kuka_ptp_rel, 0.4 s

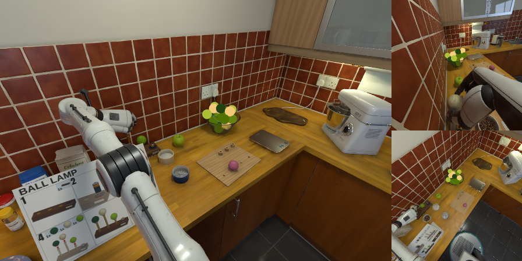R joints -2 51 44 -82 95 114, 866 -186 1145, 56 -32 -76, -49 -87 0, 27, tips 21 33 176, 21 98 177, 9 64 89, -14 61 80, -31 60 72. Torso joints 543. Base. Head -42 32. Camera 10 97 1631, 63 -57 -53, -67 -74 0

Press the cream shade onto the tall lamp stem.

PTP_REL {A1 -0.06, A2 0.52, A3 0.99, A4 0.23, A5 -1.13, A6 1.74}
GRIP(11.5)
